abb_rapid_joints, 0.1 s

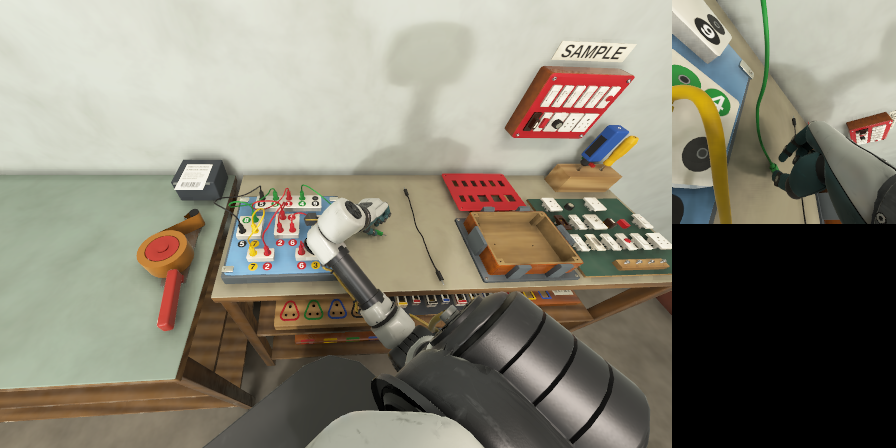R joints 6 15 113 -38 -100 38, 366 -437 30, -24 -40 -89, 58 -79 20, 6, tips 15 32 124, 16 62 125, 7 44 74, -10 40 66, -22 39 59. Torso joints 284. Base. Head -38 46. Camera 94 -53 578, 48 -42 -77, -61 -79 5
MoveAbsJ [5.6,15.2,112.8,-38.5,-99.6,37.5], vmax, fine, tool0;
g_MoveTo 5.7;
Set_thumb [14.9,32.2,124.3];
Set_index [15.7,61.6,125.4];
Set_middle [6.7,44.1,73.8];
Set_ring [-9.6,40.1,65.6];
Set_little [-21.6,39.1,59.5];
Set_torso [284.1];
Set_base [0.0,0.0,0.0];
Set_head [-37.9,46.2];

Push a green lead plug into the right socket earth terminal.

MoveAbsJ [5.2,14.8,111.3,-38.7,-97.9,39.1], vmax, fine, tool0;
g_MoveTo 6.1;
Set_thumb [15.1,32.6,124.4];
Set_index [15.3,61.8,125.7];
Set_middle [6.6,43.6,73.2];
Set_ring [-9.7,40.5,65.3];
Set_little [-21.0,39.1,59.3];
